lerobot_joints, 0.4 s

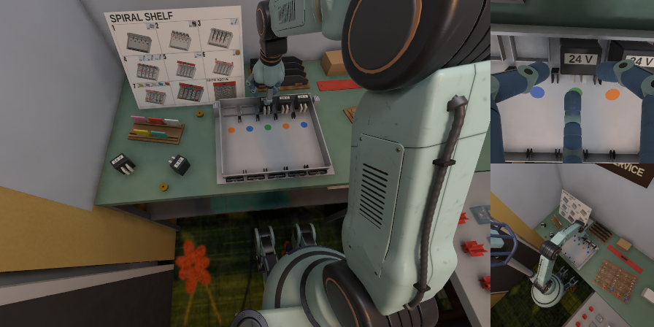R joints -10 24 88 -3 54 129, 525 92 96, 5 -1 -100, -46 -89 -2, 39, tips 0 -33 145, 29 18 146, -12 8 144. Torso joints 174. Base. Camera 40 204 602, 42 -4 -91, -9 -100 0
{"j1.pos": -10.3, "j2.pos": 24.4, "j3.pos": 87.9, "j4.pos": -3.5, "j5.pos": 54.0, "j6.pos": 129.5, "grip.pos": 27, "thumb_x.pos": 0.0, "thumb_y.pos": -33.1, "thumb_z.pos": 144.8, "index_x.pos": 29.1, "index_y.pos": 18.1, "index_z.pos": 145.6, "middle_x.pos": -12.5, "middle_y.pos": 7.8, "middle_z.pos": 144.4, "t1.pos": 174.2, "forward.pos": 0.0, "left.pos": 0.0, "turn_left.pos": 0.0}

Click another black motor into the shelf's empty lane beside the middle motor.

{"j1.pos": -20.6, "j2.pos": 19.0, "j3.pos": 92.7, "j4.pos": -4.1, "j5.pos": 56.3, "j6.pos": 109.2, "grip.pos": 45, "thumb_x.pos": 0.0, "thumb_y.pos": -40.1, "thumb_z.pos": 146.8, "index_x.pos": 35.1, "index_y.pos": 21.1, "index_z.pos": 146.6, "middle_x.pos": -35.1, "middle_y.pos": 20.4, "middle_z.pos": 146.7, "t1.pos": 174.3, "forward.pos": 0.1, "left.pos": 0.2, "turn_left.pos": 0.0}
